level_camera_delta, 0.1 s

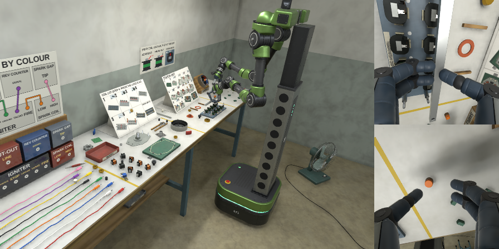R 341 821 2457, 0 100 0, 68 0 73, 44, tips 0 -31 145, 12 30 147, -12 31 147. L 274 827 2117, -25 96 15, -83 -29 48, 5, tips 0 12 128, 12 -10 130, -12 -10 130. Base. Camera 914, 4 45 89, 100 -9 0

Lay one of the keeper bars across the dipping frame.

R500500500500500500499t500500500i500500500m500500500 L500505499500500500495t500491495i500506496m500507495 B500500500
